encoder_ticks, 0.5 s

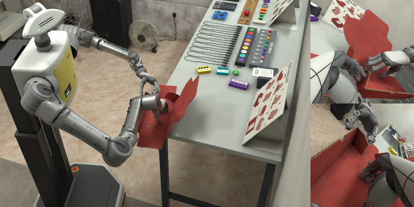R joints 53 20 -76 102 44 -52 5, 518 147 839, 14 1 -99, 8 100 2, 66, tips 12 11 134, 24 93 135, 6 93 135, -11 95 131. L joints -15 57 -9 116 118 -33 2, 432 282 874, -6 -92 -38, -100 6 0, 47, tips 14 -20 134, 25 -83 136, 6 -83 135, -11 -82 131. Torso joints 773. Base. Camera 742 -1289 2240, -13 73 -67, 99 13 -4
2648,2279,1186,3207,2544,1461,2102,66,12,11,134,24,93,135,6,93,135,-11,95,131,1882,2699,1941,3369,3386,1671,2074,47,14,-20,134,25,-83,136,6,-83,135,-11,-82,131,773,0,0,2048

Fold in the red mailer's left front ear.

2642,2278,1182,3199,2544,1469,2096,67,12,10,134,25,93,135,6,93,135,-11,94,131,1893,2703,1896,3399,3347,1719,2111,47,14,-20,134,25,-83,136,6,-82,135,-11,-83,131,773,0,0,2048
